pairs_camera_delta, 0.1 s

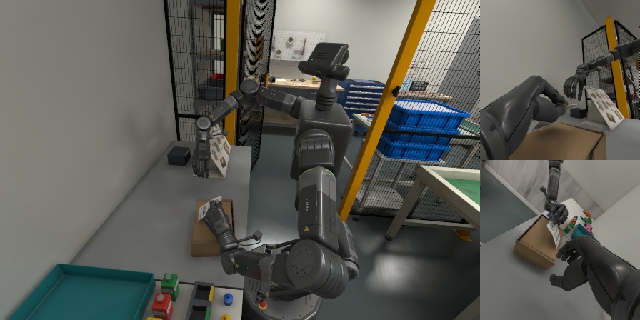R -156 58 985, -4 94 34, 8 34 -94, 40, tips 15 19 125, 21 74 125, 4 74 125, -12 75 122, -28 77 109. L -83 177 837, -15 -27 95, 50 81 31, 0, tips 14 -40 124, 23 -49 125, 6 -52 125, -10 -43 56, -22 -42 51. Base. Camera 1523, 5 -87 -49

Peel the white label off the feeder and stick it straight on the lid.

R: position x=+0 y=+0 z=+0 grip=-1 thumb thumb_x=+0 thumb_y=+0 thumb_z=+0 index index_x=+0 index_y=-1 index_z=+0 middle middle_x=+0 middle_y=+0 middle_z=+0 ring ring_x=+0 ring_y=+0 ring_z=+0 little little_x=+0 little_y=+0 little_z=+0 | L: position x=+0 y=-2 z=+1 thumb thumb_x=+3 thumb_y=-14 thumb_z=-5 index index_x=-2 index_y=+6 index_z=-2 middle middle_x=+0 middle_y=+5 middle_z=-2 ring ring_x=+0 ring_y=+0 ring_z=+0 little little_x=+1 little_y=+1 little_z=+1 | base forward=+0 left=+0 turn_left=+0.0
